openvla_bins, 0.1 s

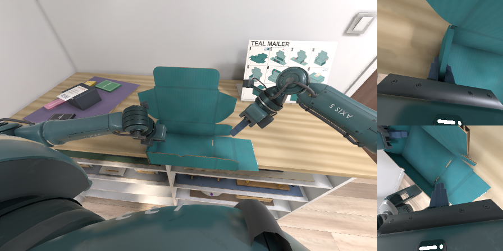R 152 21 480, -48 62 62, 64 -24 73, 0. L -129 55 576, 4 33 94, 100 7 -7, 9. Base. Head 22 45. Camera 473, 0 -71 -71

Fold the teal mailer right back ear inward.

137 120 140 119 136 146 0 128 128 128 128 128 128 1 128 128 128 128 128
